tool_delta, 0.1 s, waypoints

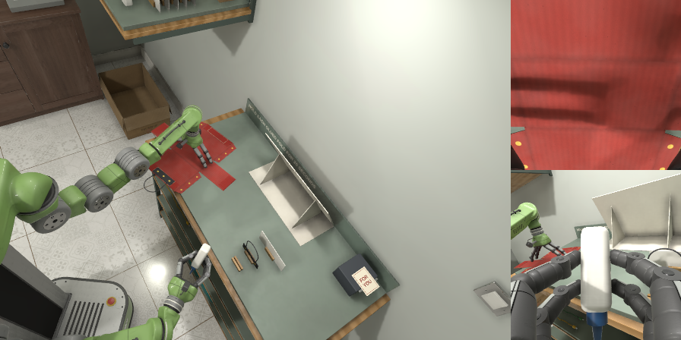R -21 1112 400, 39 3 92, 90 20 -39, 25, tips 19 -20 146, 18 20 146, -18 21 146, -18 -20 147. L -106 1275 967, 0 100 0, -77 0 63, 126, tips 18 101 127, 18 -102 129, -18 -102 129, -18 102 129. Base. Camera 2108, 12 81 57, 99 -15 0

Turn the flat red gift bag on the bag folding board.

R501499499500500500485t500511496i501483494m501483494r500515495 L500500521500500500500t500500500i500499499m500500500r500501499 B500500500
